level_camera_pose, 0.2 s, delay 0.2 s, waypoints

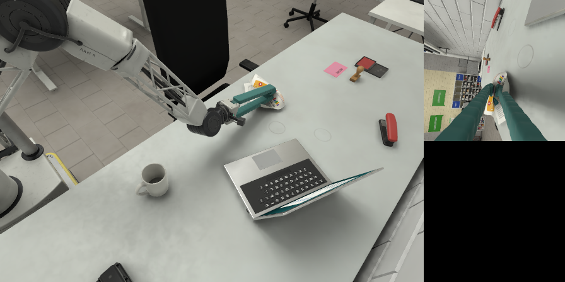R 278 730 833, 69 26 68, -19 96 -18, 7. Camera 1535, 3 79 61, 100 -4 0
R569683458569526568481596482007

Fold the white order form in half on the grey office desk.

R569685458569526568482597482008
